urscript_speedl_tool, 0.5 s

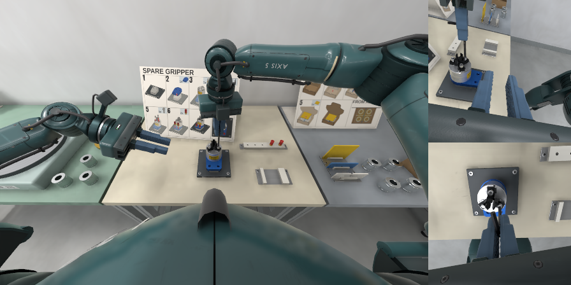R 15 315 333, -1 100 -1, 98 1 19, 4. L -130 283 243, 92 39 -2, -2 0 -100, 20. Base. Head 0 48. Camera 1345, 0 74 67, 100 0 0

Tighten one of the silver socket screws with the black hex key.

speedl(in_tool([0.000, -0.001, 0.007, -0.01, 0.00, -0.90]), a=5) # right
rq_move(255) # right
speedl(in_tool([0.000, 0.000, 0.000, 0.00, 0.00, 0.00]), a=5) # left
rq_move(210) # left
set_base([0.000, 0.000, 0.000])
set_head([0.00, 0.00])
